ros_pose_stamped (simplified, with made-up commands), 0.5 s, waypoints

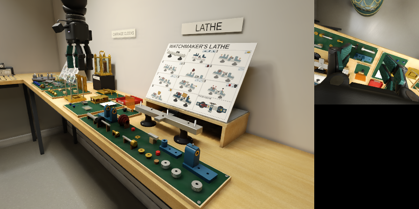R 627 148 241, -1 0 -100, 4 100 0, 86. Base. Camera 312 -523 305, 72 63 -29, 67 -74 3
pose: {position: {x: 0.6269, y: 0.1483, z: 0.2410}, orientation: {x: -0.020, y: -1.000, z: 0.000, w: 0.003}}
gripper: {position: 0.0859}
base: {forward: 0.0000, left: 0.0000, turn_left: 0.000}

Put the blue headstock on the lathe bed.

pose: {position: {x: 0.7327, y: 0.1249, z: 0.1219}, orientation: {x: -0.038, y: -0.999, z: 0.001, w: -0.001}}
